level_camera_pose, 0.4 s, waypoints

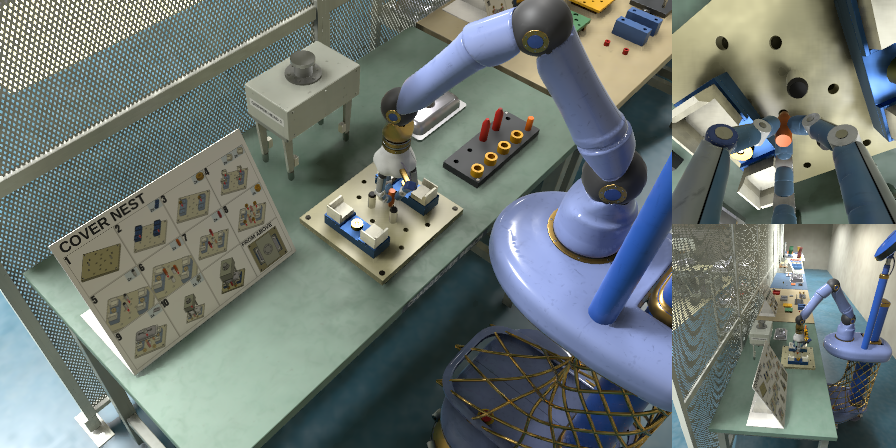R 129 1088 1012, 1 100 0, -97 1 24, 10, tips 0 -13 146, 11 6 146, -11 6 146. Base. Camera 1146, 0 76 65, 100 0 0
R532772503501600500403501524010t500500500i500500500m500500500 B500500500

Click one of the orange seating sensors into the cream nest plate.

R532776503501600500403501524009t500521487i475486482m525485481
